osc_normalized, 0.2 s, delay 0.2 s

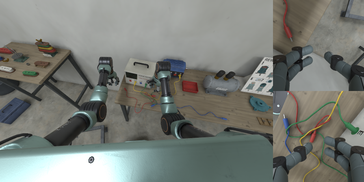R 539 -163 114, 3 8 -100, 94 33 5, 21, tips 0 -19 145, 12 18 146, -12 18 146. L 614 166 100, 3 1 -100, -24 97 1, 20, tips 0 19 145, 12 -18 146, -12 -18 146. Base. Camera 124 -4 742, 54 -3 -84, -5 -100 0

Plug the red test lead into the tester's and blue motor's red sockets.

[-0.014, -0.046, -0.069, -0.057, 0.010, -0.248, 0.67, 0.000, 0.000, 0.000, 0.000, 0.000, 0.000, 0.000, 0.000, 0.000, 0.019, -0.162, -0.031, 0.004, -0.009, 0.158, 0.68, 0.000, 0.000, 0.000, 0.000, 0.000, 0.000, 0.000, 0.000, 0.000, 0.000, 0.000, 0.000]
